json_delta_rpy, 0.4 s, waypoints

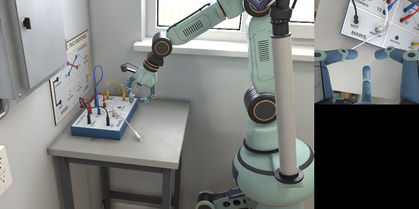R 450 24 938, 43 -2 -90, -16 -99 -5, 38, tips 0 -28 133, 23 13 133, -23 13 133. Base. Camera 167 1156 1465, 15 -89 -43, -99 -17 1

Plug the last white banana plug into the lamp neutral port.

{"arm": {"position": {"x": -20.2, "y": 57.4, "z": -30.0}, "rotation": {"roll": 0.7, "pitch": 12.7, "yaw": -20.9}, "grip": 0.20, "thumb": {"thumb_x": 0.0, "thumb_y": 0.3, "thumb_z": -0.4}, "index": {"index_x": -5.6, "index_y": -2.6, "index_z": -1.1}, "middle": {"middle_x": 5.6, "middle_y": -2.6, "middle_z": -1.0}}}
